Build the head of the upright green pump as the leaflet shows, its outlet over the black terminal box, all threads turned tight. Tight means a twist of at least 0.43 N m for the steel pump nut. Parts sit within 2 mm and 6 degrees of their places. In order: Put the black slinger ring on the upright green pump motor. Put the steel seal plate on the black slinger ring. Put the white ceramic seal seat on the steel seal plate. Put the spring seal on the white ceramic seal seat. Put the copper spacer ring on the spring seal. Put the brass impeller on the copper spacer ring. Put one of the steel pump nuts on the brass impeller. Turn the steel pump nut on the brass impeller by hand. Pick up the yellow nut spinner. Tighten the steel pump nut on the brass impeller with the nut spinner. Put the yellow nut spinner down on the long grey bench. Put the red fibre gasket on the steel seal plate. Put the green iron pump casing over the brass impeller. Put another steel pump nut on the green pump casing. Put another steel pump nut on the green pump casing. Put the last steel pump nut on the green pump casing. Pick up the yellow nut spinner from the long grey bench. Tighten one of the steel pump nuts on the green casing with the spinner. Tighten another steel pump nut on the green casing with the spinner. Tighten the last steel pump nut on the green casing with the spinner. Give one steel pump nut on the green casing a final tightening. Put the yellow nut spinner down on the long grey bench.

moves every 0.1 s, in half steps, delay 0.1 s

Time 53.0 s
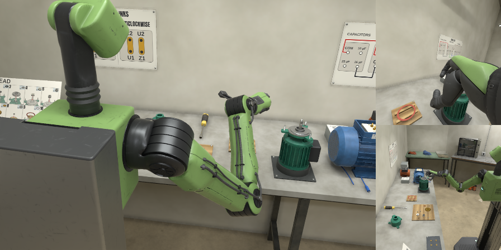C527 R559629526510574567578452541023t516520606i517574607m506544574r490540566e537656428

hold
hold
R499502502
hold
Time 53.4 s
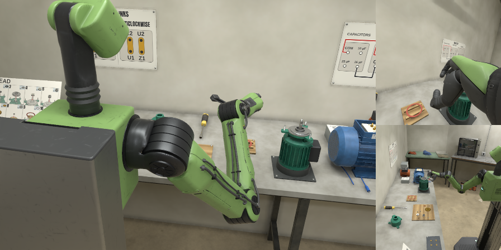C527 R553629524508571570576450542023t516520606i517574607m506544574r490540566e536658425

B500500503
B500500508
B500500515
B500500522
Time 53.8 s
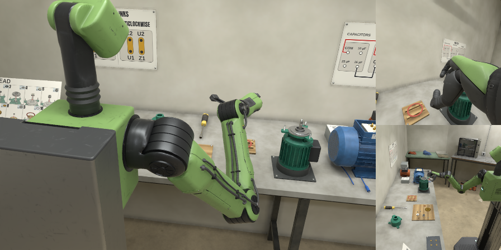C527 R552629525507571570575450543023t516520606i517574607m506544574r490540566e536658426

B500500528
R497500501 B500500534
B500500539
B500500545
